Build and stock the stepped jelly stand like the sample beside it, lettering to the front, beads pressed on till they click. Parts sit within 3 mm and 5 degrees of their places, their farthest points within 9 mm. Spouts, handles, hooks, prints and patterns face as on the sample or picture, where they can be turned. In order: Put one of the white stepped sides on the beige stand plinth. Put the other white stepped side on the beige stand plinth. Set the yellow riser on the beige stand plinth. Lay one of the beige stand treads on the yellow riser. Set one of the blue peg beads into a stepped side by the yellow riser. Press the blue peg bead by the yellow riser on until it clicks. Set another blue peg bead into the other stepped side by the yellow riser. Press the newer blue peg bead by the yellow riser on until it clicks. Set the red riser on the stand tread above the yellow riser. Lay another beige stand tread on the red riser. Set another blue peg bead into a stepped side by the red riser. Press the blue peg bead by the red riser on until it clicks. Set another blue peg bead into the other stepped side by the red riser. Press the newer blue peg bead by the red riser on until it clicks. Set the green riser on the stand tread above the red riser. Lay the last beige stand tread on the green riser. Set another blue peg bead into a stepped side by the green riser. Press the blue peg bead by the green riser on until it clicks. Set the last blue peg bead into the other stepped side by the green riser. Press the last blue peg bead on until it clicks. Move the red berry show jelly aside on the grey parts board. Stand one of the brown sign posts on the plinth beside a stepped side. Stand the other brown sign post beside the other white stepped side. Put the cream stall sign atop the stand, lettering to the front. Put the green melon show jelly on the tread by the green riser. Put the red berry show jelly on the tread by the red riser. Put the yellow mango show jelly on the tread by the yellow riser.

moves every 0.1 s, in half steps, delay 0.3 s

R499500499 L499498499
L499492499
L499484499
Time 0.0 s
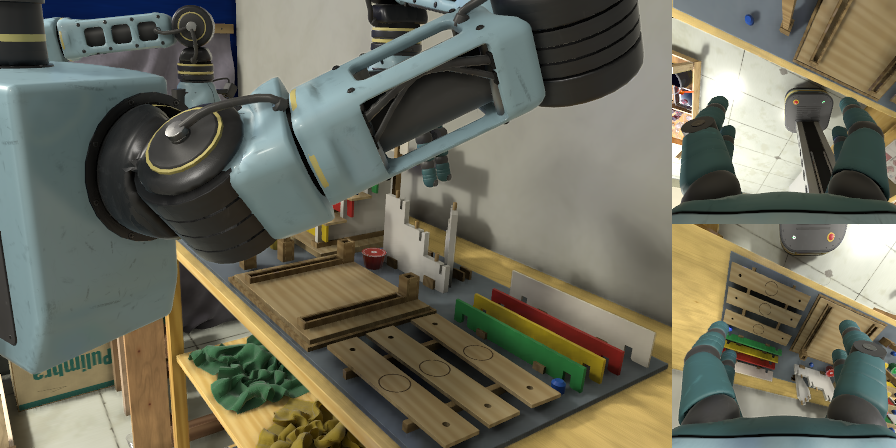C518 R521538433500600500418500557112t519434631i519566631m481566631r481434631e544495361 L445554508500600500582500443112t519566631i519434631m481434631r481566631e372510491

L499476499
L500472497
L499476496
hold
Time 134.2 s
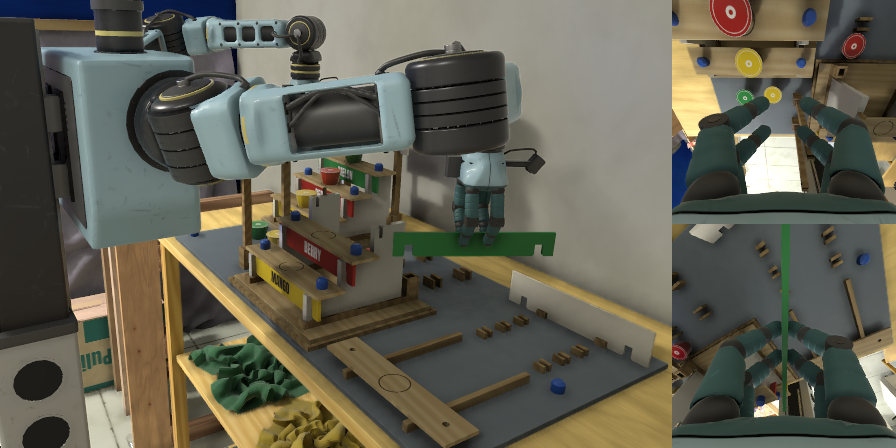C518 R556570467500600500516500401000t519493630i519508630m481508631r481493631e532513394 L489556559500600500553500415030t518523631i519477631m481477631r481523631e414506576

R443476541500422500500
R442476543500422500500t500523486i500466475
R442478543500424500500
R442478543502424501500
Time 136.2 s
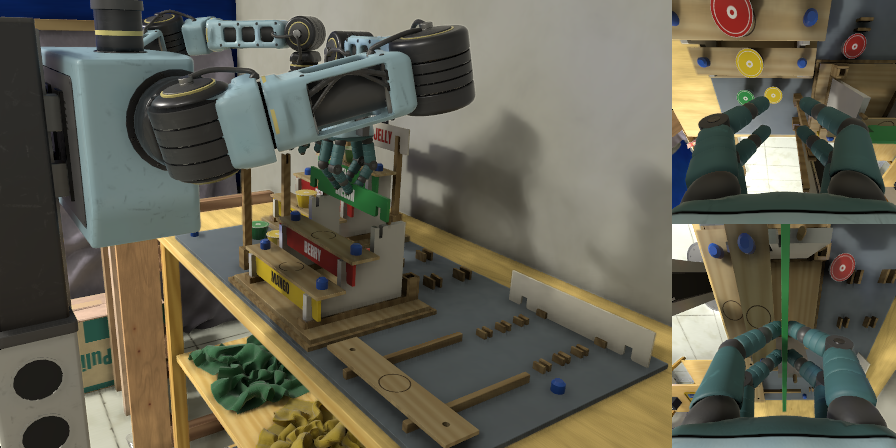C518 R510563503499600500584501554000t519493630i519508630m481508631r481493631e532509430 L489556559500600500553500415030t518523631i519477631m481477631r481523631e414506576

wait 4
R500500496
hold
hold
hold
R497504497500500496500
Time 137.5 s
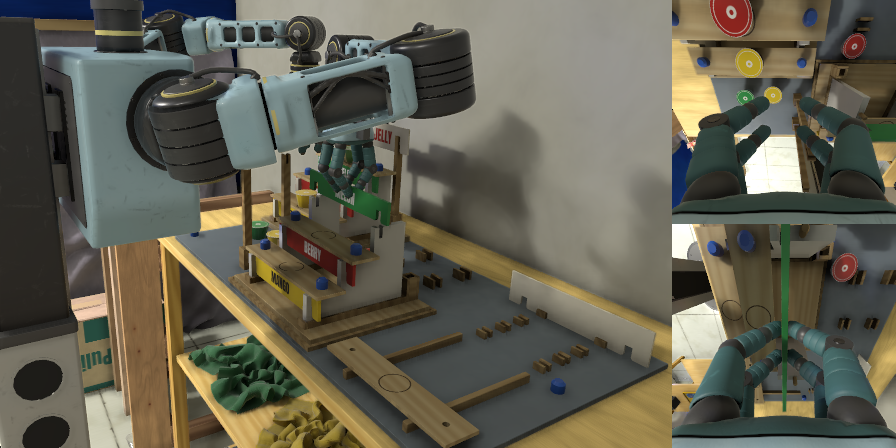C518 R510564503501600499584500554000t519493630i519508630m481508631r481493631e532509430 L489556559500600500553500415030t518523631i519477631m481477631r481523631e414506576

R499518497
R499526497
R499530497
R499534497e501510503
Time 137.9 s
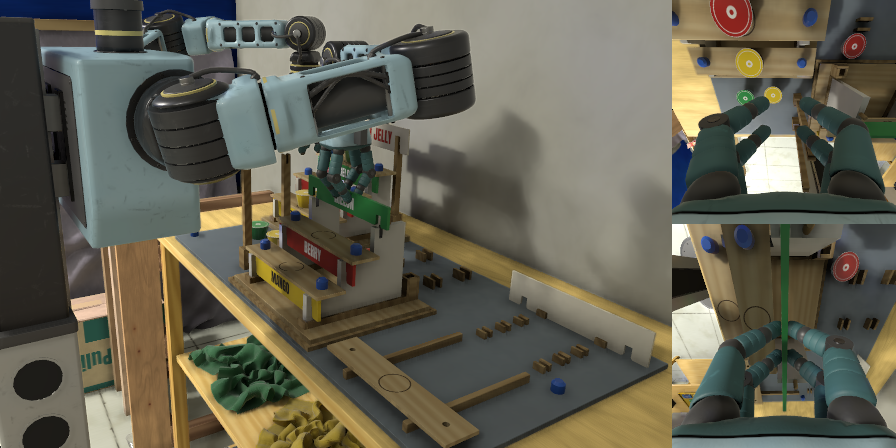C518 R510567502502600500584498554000t519493630i519508630m481508631r481493631e532510430 L489556559500600500553500415030t518523631i519477631m481477631r481523631e414506576

R499534497
R499532497
R499526497
hold
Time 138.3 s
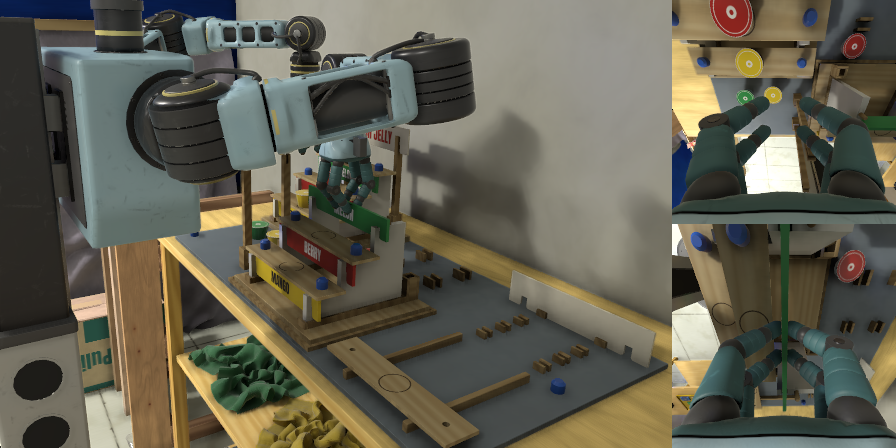C518 R510573502502600500584498554000t519493630i519508630m481508631r481493631e532512430 L489556559500600500553500415030t518523631i519477631m481477631r481523631e414506576

R499506497
hold
hold
R499502497t500512494i500481489m500479488r500520489
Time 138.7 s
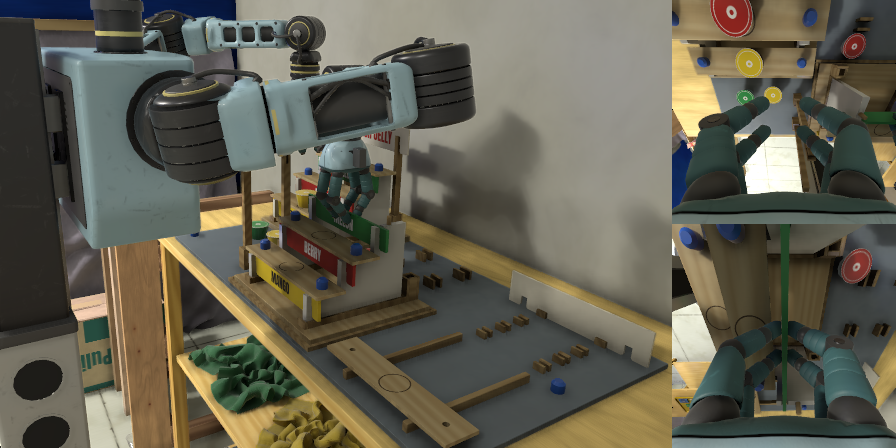C518 R510576502502600500584498554000t519493630i519508630m481508631r481493631e532513430 L489556559500600500553500415030t518523631i519477631m481477631r481523631e414506576

R499500497t500501500i500501500m500501500r500501500
R499498497t500498500i500502500m500502500r500498500
R501494498t500496500i500504500m500504500r500496500
R501482498t500489500i500510500m500510499r500488499
R500464496t500474500i500525500m500524499r500474499
R501444487t500468500i500532500m500532499r500467499
R503434473t500475500i500524500m500525500r500475500
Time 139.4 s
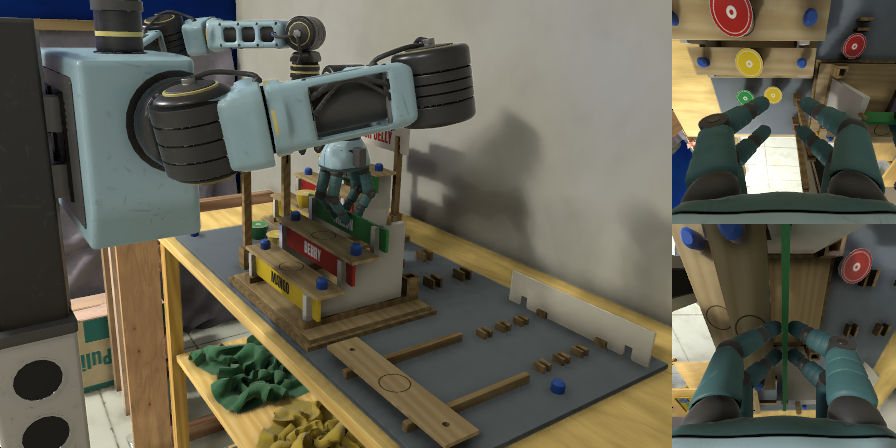C518 R510575502502600500584498554008t519488630i519513630m481513632r481488631e532513430 L489556559500600500553500415030t518523631i519477631m481477631r481523631e414507576

R510442441t500487500
R518462408
R523486379
R528506364e505512363
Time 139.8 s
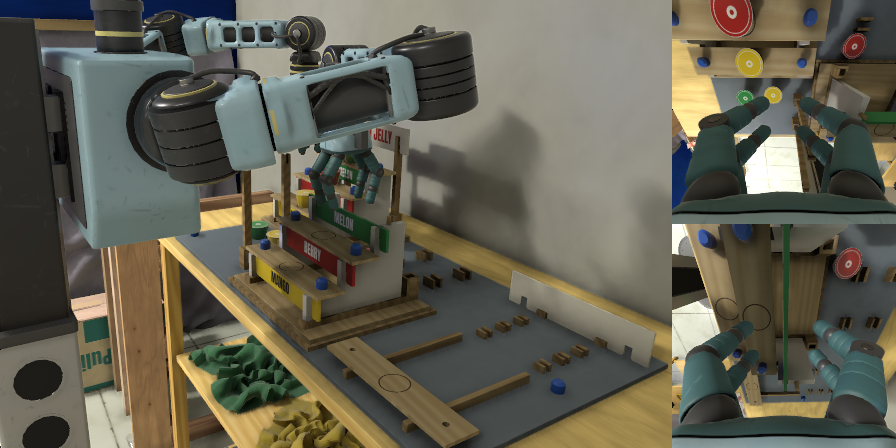C518 R510565499503600500584498555067t519458631i519541631m481541631r481459631e532509425 L489556559500600500553500415030t518523631i519477631m481477631r481523631e414506576

R528520360e494520356
R526530359e481528352
R526532359497502503500
R526534359
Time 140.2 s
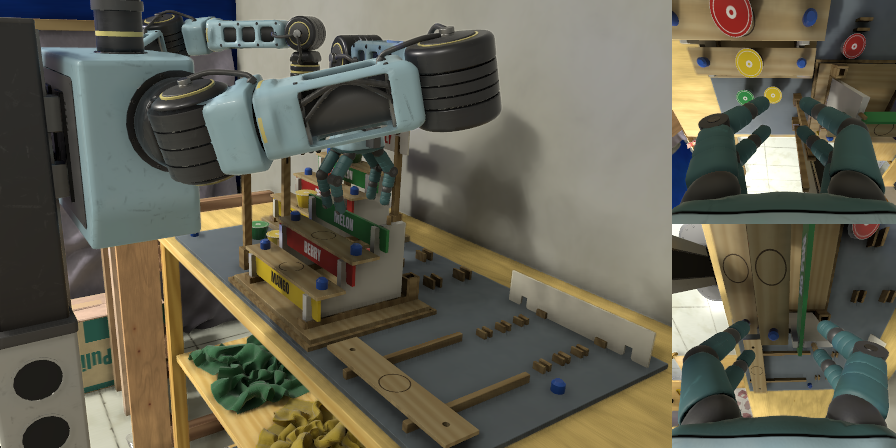C518 R515564478503600501584497555069t519457631i519543631m481543631r481457631e534510403 L489556559500600500553500415030t518523631i519477631m481477631r481523631e414506576

R526536359
R525540361
R525550365499500502500
R522562372
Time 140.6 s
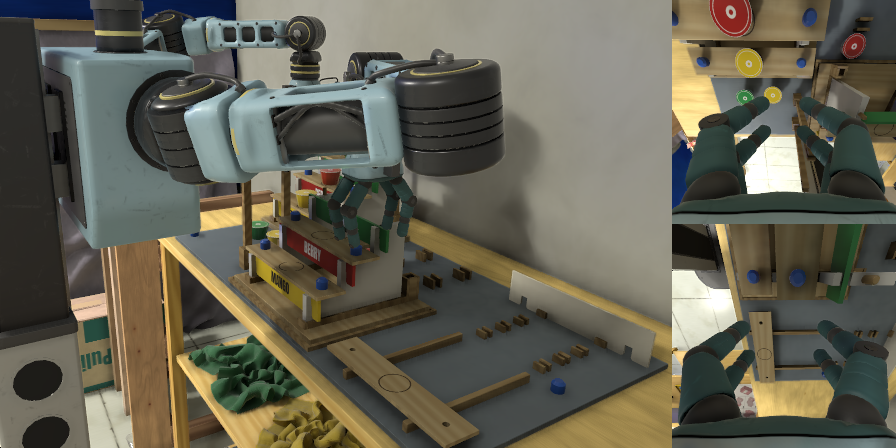C518 R520570454502600501584498554070t519457631i519543631m481543631r481457631e526518377 L489556559500600500553500415030t518523631i519477631m481477631r481523631e414506576

R520582387
R516598402
R513612429
R508616451
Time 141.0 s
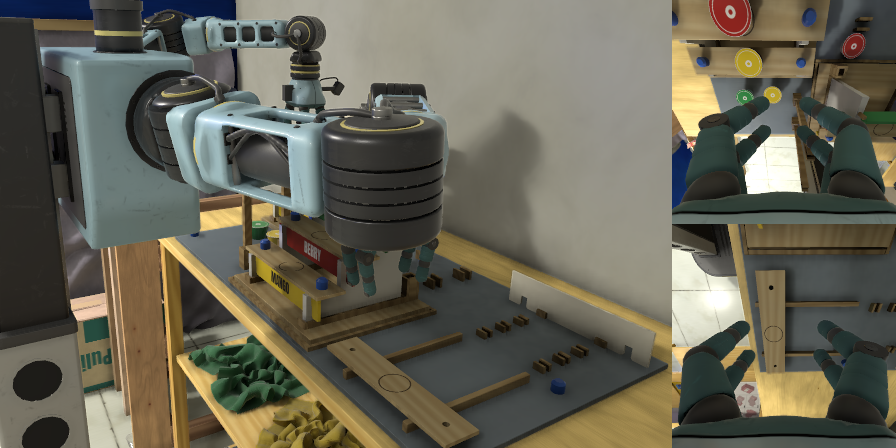C518 R524580432501600502584499554070t519457631i519543631m481543631r481457631e508526357 L489556559500600500553500415030t518523631i519477631m481477631r481523631e414506576

R503598473
R500572485498500499500
R498538495
R497516497
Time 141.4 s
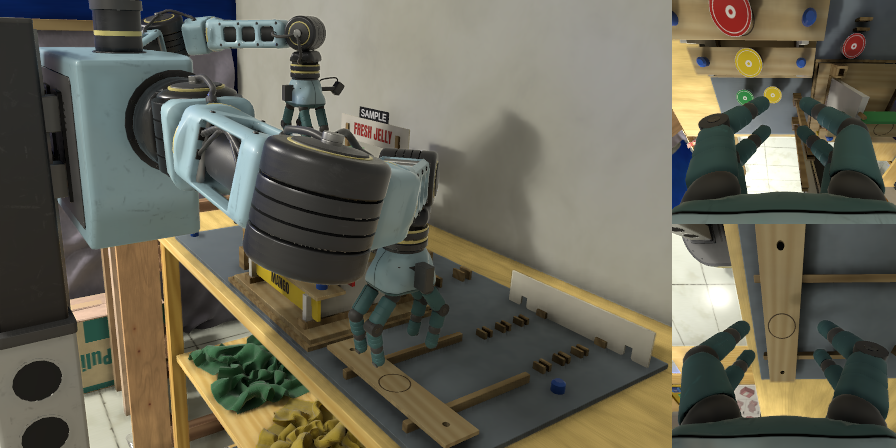C518 R526599423500600501584499554070t519457631i519543631m481543631r481457631e500528352 L489556559500600500553500415030t518523631i519477631m481477631r481523631e414506576

hold
hold
hold
hold
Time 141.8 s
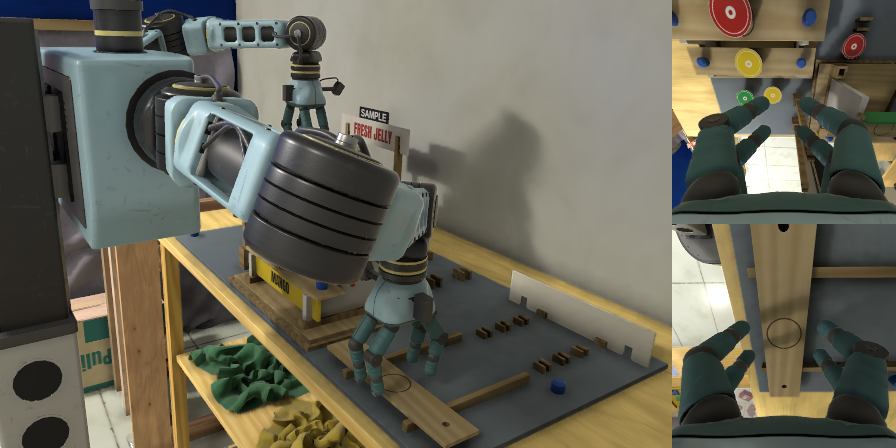C518 R526604422500600500584499554070t519457631i519543631m481543631r481457631e501528352 L489556559500600500553500415030t518523631i519477631m481477631r481523631e414506576

hold
hold
hold
R497498503
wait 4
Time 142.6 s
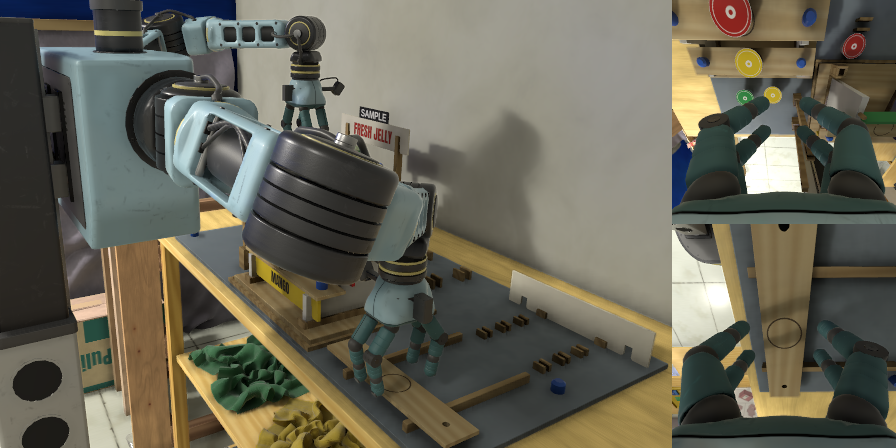C518 R526604422501600500584499554070t519457631i519543631m481543631r481457631e501528352 L489556559500600500553500415030t518523631i519477631m481477631r481523631e414506576

R498508499t500505500i500494500m500496500r500505500
R498516499
R497524501t500505500m500496500
R497522501t500505500i500495500m500496500r500505500
R497516501t500505500i500495500m500496500r500505500
